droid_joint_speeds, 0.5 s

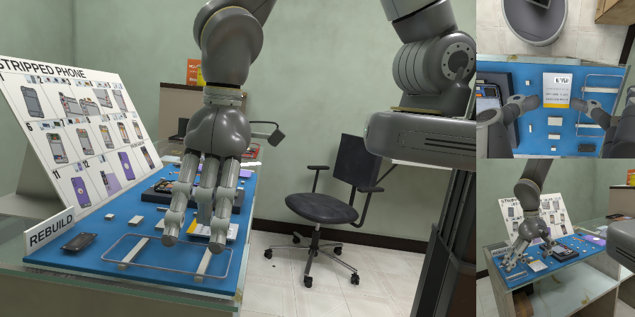R joints -29 33 19 120 -30 35 -51, 385 324 46, 0 0 -100, -26 97 0, 52, tips 0 -39 161, 30 125 157, 0 37 163, -30 125 157. Torso joints 906. Base. Camera 192 749 240, 34 -92 -21, -93 -37 10

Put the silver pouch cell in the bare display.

[-0.02, 0.01, 0.00, 0.00, 0.00, 0.00, 0.02, 0.66, 0.000, 0.000, 0.000, 0.000, 0.000, 0.000, 0.000, 0.000, 0.000, 0.000, 0.000, 0.000, 0.000, 0.000, 0.000, 0.000]
